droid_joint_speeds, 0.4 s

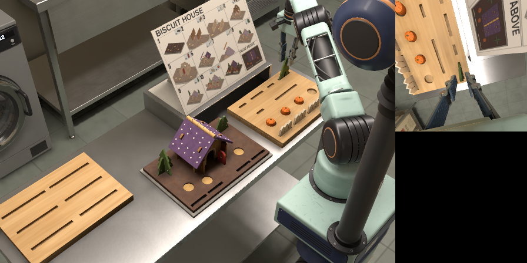R joints 35 71 -23 40 23 72 39, 537 -468 109, 0 0 -100, 100 0 0, 26. Torso joints 451. Base. Camera -288 825 1196, 50 -51 -70, -71 -71 0

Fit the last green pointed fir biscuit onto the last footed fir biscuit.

[0.01, 0.02, 0.00, -0.02, 0.00, 0.01, 0.00, 0.94, 0.000, 0.000, 0.000, 0.000]
